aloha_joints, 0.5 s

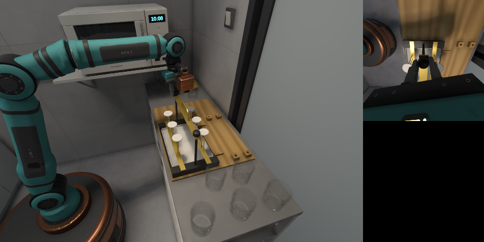R joints 6 11 81 0 87 85, 768 -75 1009, 0 0 -100, 100 -2 0, 26. Base. Camera 421 -724 1420, 39 67 -63, 85 -52 -3
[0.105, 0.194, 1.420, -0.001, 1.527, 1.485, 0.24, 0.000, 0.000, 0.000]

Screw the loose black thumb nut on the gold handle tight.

[0.106, 0.194, 1.420, 0.000, 1.527, 1.499, 0.40, 0.000, 0.000, 0.000]
